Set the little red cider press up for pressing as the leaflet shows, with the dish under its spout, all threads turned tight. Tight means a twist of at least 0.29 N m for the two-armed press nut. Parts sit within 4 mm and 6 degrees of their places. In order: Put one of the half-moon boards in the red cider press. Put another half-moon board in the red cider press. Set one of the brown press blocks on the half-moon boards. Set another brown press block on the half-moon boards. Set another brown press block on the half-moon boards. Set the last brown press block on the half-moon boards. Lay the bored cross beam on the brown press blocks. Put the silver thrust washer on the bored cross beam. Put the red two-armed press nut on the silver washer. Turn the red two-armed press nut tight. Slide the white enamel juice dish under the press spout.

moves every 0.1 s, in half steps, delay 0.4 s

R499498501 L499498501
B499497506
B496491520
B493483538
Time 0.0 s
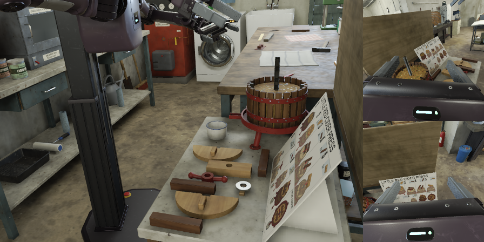C524 R526524440578550463459497409110e399497451 L539556587537507407410526466110e451540696

R493500495 L494498497 B491476551
B490473558
B491474556
B492478548
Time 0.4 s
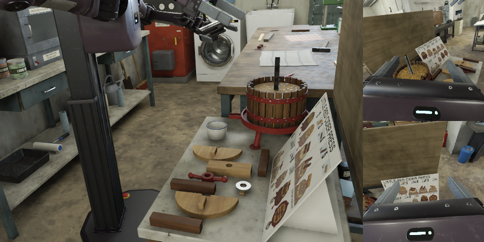C524 R531524443580550466463497407110e402497449 L538556590541507409411526462110e447540695

B495485533
B498494515
hold
hold
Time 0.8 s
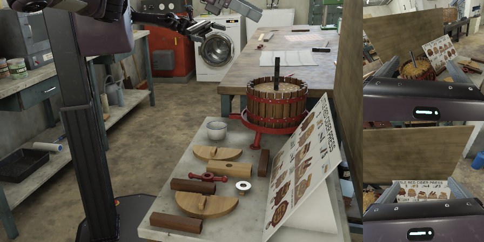C524 R546524451584550480479497402110e418497436 L528556597556507417419527448110e422540686

hold
hold
hold
hold
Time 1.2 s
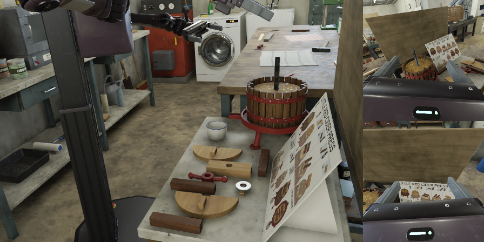C524 R551524454585550483483497402110e425497432 L527556600559507420421526444110e413540682

hold
hold
hold
R492516500500500500460 L493498520
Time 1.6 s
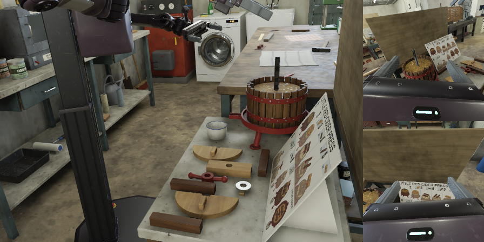C524 R550524454585550483483497402110e424497432 L526556599559507420421526444110e413540683

R486536496501498501460 L490500539501498501500
R480546496501492504460 L486502553504492507500
R479550498501488507500 L487504560505488512500
R479552498500488508500 L487504560506486513500
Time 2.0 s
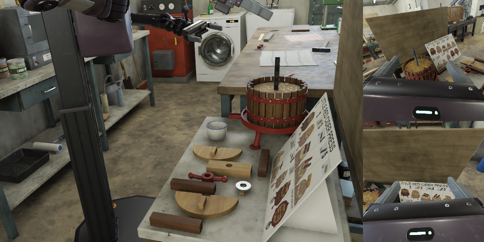C524 R550524454585550484483497402110e424497432 L526556600559507420421526444110e413540682

R480558499501484513460 L489504559506486516500e522346512
R479564498501478516460e487500506 L490504563506484519500e526352498
R478568496501474518466e493502504 L491502573508480520500e508382485
R470576497499468523500 L487504584509476524500
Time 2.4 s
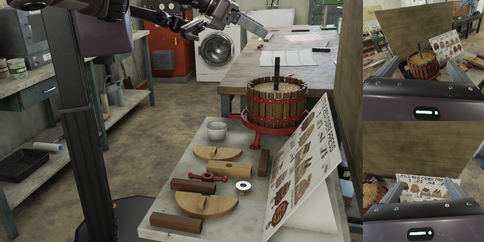C524 R547534453584553488488497401096e418497434 L524557610563512423423524441110e409526686

R463590495497462527500 L484506601510470529500
R461600495496460528500 L482508611510468532500
R459604494493460531500 L482508614505468533500
R461604492490458531500e553498481 L483510612504472531500
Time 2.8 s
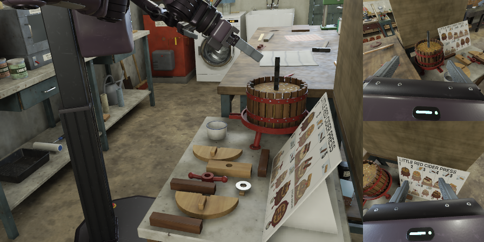C524 R542550453577564503507497400060e415497436 L522558627570528434429515431110e413495686

R461602490487458528500 L484512607503476527500
R460602488485458528500 L487514587502484517500
R457600488483460526500 L493518558501494507500
R457598488480460523500 L497516532
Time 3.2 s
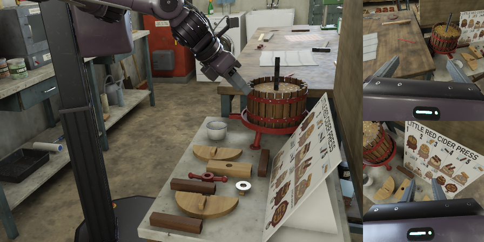C524 R534572452557580521537498407036e421493434 L519560652574549454445504417110e410476678

R457598485479458522500 L498506513
R455598484476458522500
R454596482475460520500
R454596482475460517500
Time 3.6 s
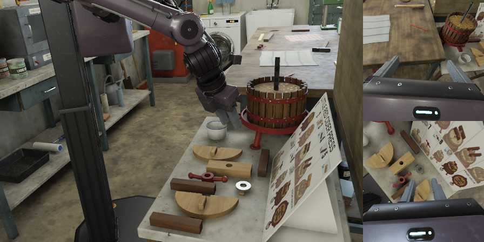C524 R525595449532591526565499424036e435494431 L517563668572558461453500412110e410473677

R454596482474460513500
R454592485477466510500
R455586489481474506500
R462572494489484502500
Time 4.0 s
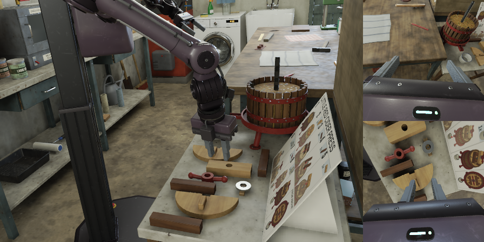C524 R516617446510598515586500449036e450499429 L517563669572558461453500412110e410474677

R472550499496494501500
R482528501
R491510502
hold
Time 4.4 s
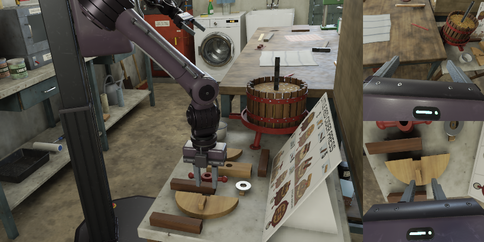C524 R506637443500600501596500470036e459509429 L517563669572558461453500412110e410474677

hold
hold
hold
hold
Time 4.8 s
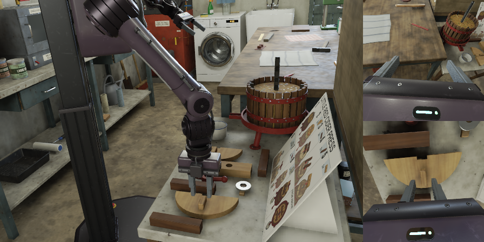C524 R503643443500600500596500472036e461512430 L517563669572557461453500412110e410474677

L496498501
R497498500
L497498500
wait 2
R499518499
R499536499497500500500
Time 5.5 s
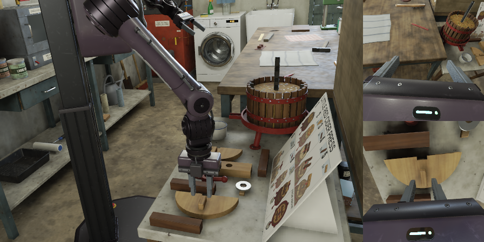C524 R503643443500600500596500472036e461512430 L517563669572557461453500412110e410473677

R499538499
R500532500500500500470
R500518500
R500506500
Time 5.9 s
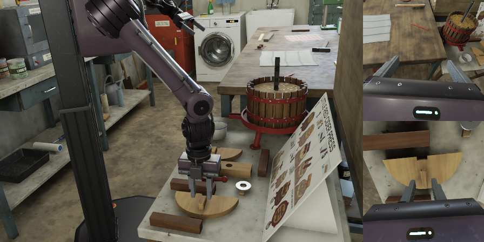C524 R503646443500600500596500472036e462513430 L517563669572557461453500412110e410473677

hold
hold
hold
hold
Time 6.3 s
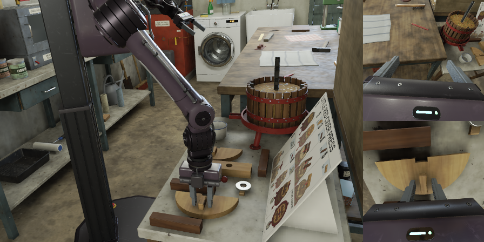C524 R503651443500600500596500472036e465518431 L517563669572558461453500412110e410473677

hold
R497482500
R500464503
R513450518
R527444535
R540442550
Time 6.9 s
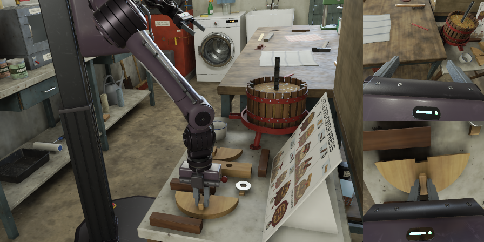C524 R503651443500600500596500472015e465518431 L517563669572558461453500412110e410473677

R551440562499500501500
R556438568497500500500
R556440568496502501500
R555442569
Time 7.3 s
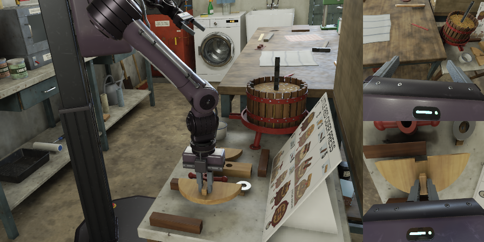C524 R507640448500600500596500472015e463514430 L517563669572557461453500412110e410473677

R555442569496500501500
R555442569496500501500e555530525
R555442569496500501500e565524533
R555442569496502501500e572516540
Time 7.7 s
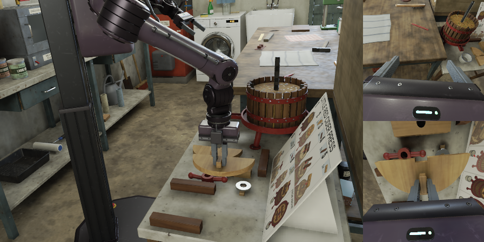C524 R520628462499600497596500471015e467517431 L517563669572558461453500412110e410473677

R552446569e574502546
R549450563497500500500e571480546
R545454556497500500500e573458550
R545454556497500500500e568450554
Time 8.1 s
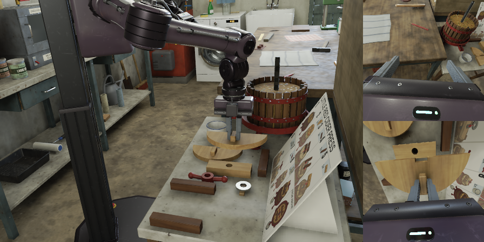C524 R533615478498600494596500471015e478523437 L517563669572557461453500412110e410473677

R554448562497500500500e569444564
R558446567496502501500e568444578
R559444568e561446585
R559446571497500500500e555444596
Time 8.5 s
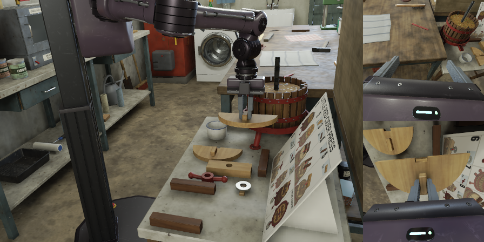C524 R544605491497600492595500470015e494519446 L517563669572557461453500412110e410473677

R559452571497500500500e547444606
R559458574497500500500e541448619
R558470579e532460628
R555486582499500499500e525484631
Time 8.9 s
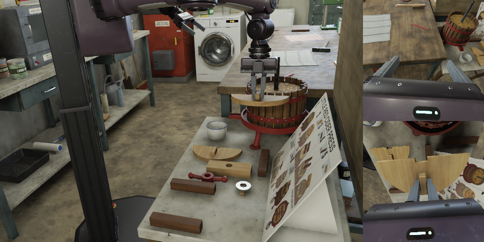C524 R557593506496599489595500469015e508507462 L517563669572558461453500412110e410473677

R548504583e518514630
R537514574 L497498497
R523516552
R510510529
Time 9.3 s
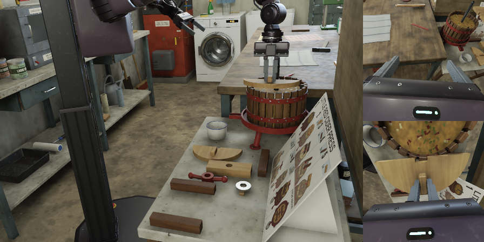C524 R571586523495599487595501469015e516495486 L517563669572557461453500412110e410473677

R501504510
hold
hold
hold
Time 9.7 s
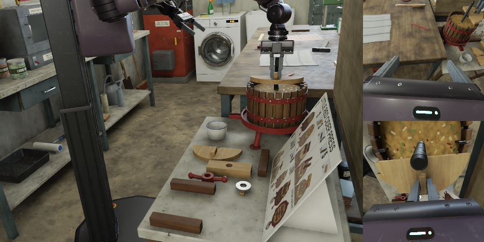C524 R579589538495599486595500469015e519499509 L517564670572557461453500412110e410473677

hold
R496498496
R493500493
hold
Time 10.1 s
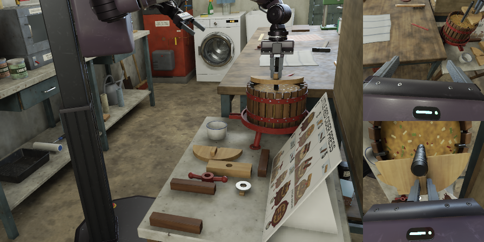C524 R579589538496599487595500469015e519501512 L517563669572557461453500412110e409473677

R496498493
hold
hold
R497508503
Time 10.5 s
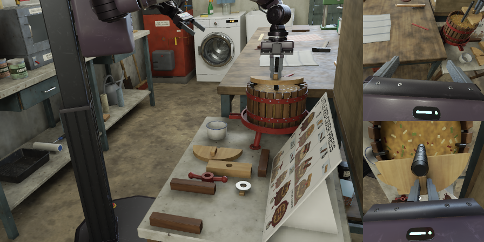C524 R579590538496599486595500469015e519500511 L517564669572557461453500412110e410473677

R498520507
R500522506
R499518501
R496514501500500500500
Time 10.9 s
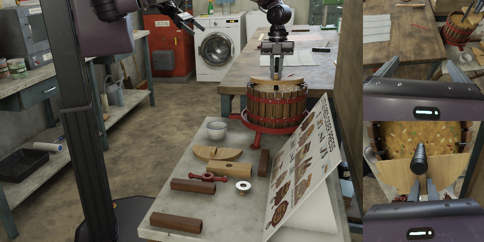C524 R579590538496599487595500469015e519500511 L517563669572557461453500412110e410473677

R496512501
R496516498506500497500
R496522496514500495500
R496524493517500495500
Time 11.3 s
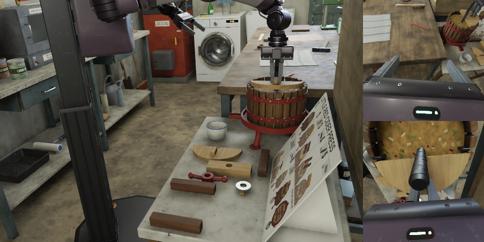C524 R579595539496599486595500469015e519504514 L517564669572557461453500412110e410473677

R496518493516500497500
R497510497510500496500
R497504500506500497513
hold
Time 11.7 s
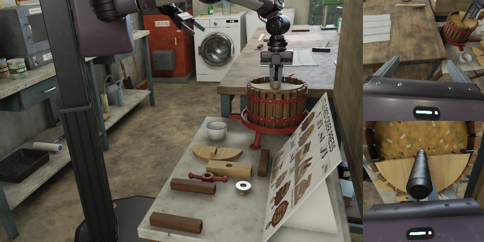C524 R579599539498600493595500469015e520505509 L517563669572557461453500412110e410473677

hold
hold
hold
hold
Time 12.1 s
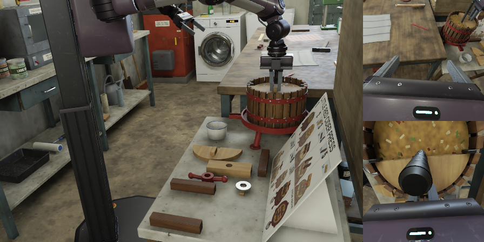C524 R579602539500600499595500469015e520506501 L517563669572557461453500412110e410473677

hold
hold
R497480497
R494462497
R485458492
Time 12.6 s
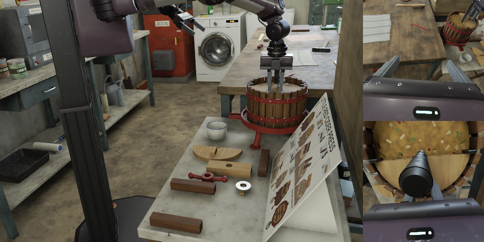C524 R579602539500600499595500469028e520506501 L517564669572557461453500412110e410473677

R468464483
R442476469
R420488456500500500507
R407502452
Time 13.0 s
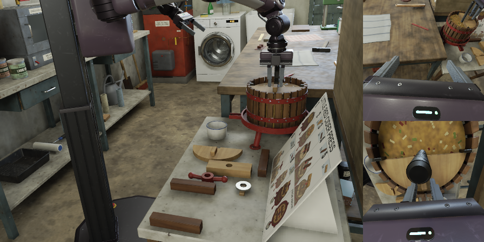C524 R579597539500600499595500469028e520504500 L517564669572557461453500412110e410473677

R405518451500502500500
R409538459
R414556465
R422568468
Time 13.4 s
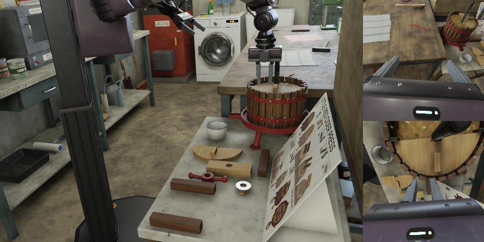C524 R565593532500600499595499469028e517498485 L517563669572557461453500412110e410473677

R428576471
R432580473501502501500e490532477
R435582473
R436584474
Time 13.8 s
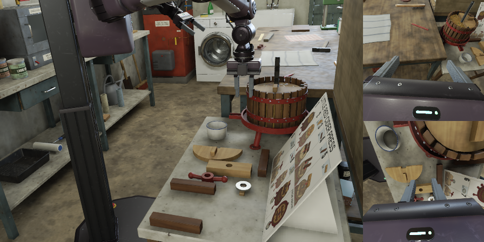C524 R548600525501600499595499468035e511501468 L517563669572557461453500412110e410473677

R439586477e488556484
R446584485e491556490
R451582491501502499500
R466564501
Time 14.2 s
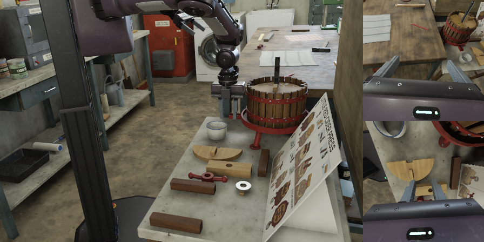C524 R531620518500600499594500467035e508509462 L517563669572557461453500412110e410473677

R478542506
R490520507
hold
R499498499
